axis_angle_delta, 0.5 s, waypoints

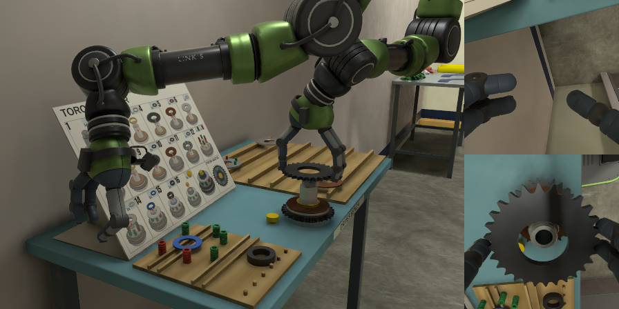R 287 177 111, 0 0 -100, -100 6 0, 102, tips 0 -59 145, 12 60 147, -12 60 146. L 491 576 93, 23 14 -96, -91 38 -16, 44, tips 0 31 130, 12 -30 131, -12 -30 131. Base. Camera 14 1018 392, 46 -85 -28, -88 -47 0

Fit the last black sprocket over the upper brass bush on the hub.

right position: 0.0 0.0 0.1; gripper: 8.7; thumb: 0.0 1.8 0.1; index: 0.0 -1.4 0.1; middle: 0.0 -1.6 0.1
left position: -4.3 0.6 -1.2; rotation: -0.43 0.82 -0.38 16.5; thumb: 0.0 0.0 0.0; index: 0.0 0.0 0.0; middle: 0.0 0.0 0.0
base: 0.0 0.0 0.0
